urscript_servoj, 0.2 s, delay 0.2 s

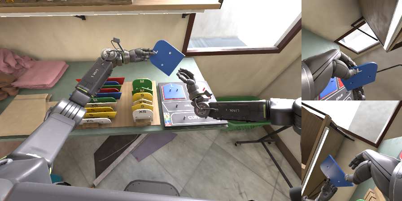R joints 83 43 -122 101 -64 -62 -112, 595 -99 229, 39 85 34, 91 -42 0, 24, tips 12 21 104, 17 58 105, 4 57 105, -10 58 102, -23 60 92. L joints 55 22 -36 65 -65 51 -142, 654 35 286, -24 -97 10, -93 26 26, 0, tips 13 -34 104, 21 -44 105, 5 -44 105, -9 -36 47, -18 -35 42. Torso joints 718. Base. Head 4 51. Camera 131 5 582, 62 5 -78, 8 -100 0
servoj([1.4427, 0.7535, -2.1288, 1.7546, -1.1088, -1.0764, -1.9466]) # right
rq_move(181) # right
set_thumb([0.012, 0.021, 0.104]) # right
set_index([0.017, 0.058, 0.105]) # right
set_middle([0.004, 0.057, 0.105]) # right
set_ring([-0.010, 0.058, 0.102]) # right
set_little([-0.023, 0.060, 0.092]) # right
servoj([0.9647, 0.3879, -0.6365, 1.1278, -1.1376, 0.8947, -2.4743]) # left
rq_move(255) # left
set_thumb([0.013, -0.034, 0.104]) # left
set_index([0.021, -0.044, 0.105]) # left
set_middle([0.005, -0.044, 0.105]) # left
set_ring([-0.009, -0.036, 0.047]) # left
set_little([-0.018, -0.035, 0.042]) # left
set_torso([0.718])
set_base([0.000, 0.000, 0.0000])
set_head([0.0760, 0.8899])

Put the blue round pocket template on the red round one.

servoj([1.4408, 0.6111, -2.0816, 1.7050, -0.9687, -1.1303, -2.0824]) # right
rq_move(200) # right
set_thumb([0.012, 0.026, 0.104]) # right
set_index([0.017, 0.055, 0.105]) # right
set_middle([0.004, 0.053, 0.105]) # right
set_ring([-0.010, 0.054, 0.102]) # right
set_little([-0.024, 0.056, 0.092]) # right
servoj([0.9638, 0.3879, -0.6360, 1.1288, -1.1369, 0.8940, -2.4740]) # left
set_thumb([0.020, -0.069, 0.082]) # left
set_index([0.014, -0.023, 0.094]) # left
set_middle([0.003, -0.027, 0.093]) # left
set_ring([-0.009, -0.037, 0.047]) # left
set_base([0.000, 0.000, -0.0003])
set_head([0.0780, 0.8902])
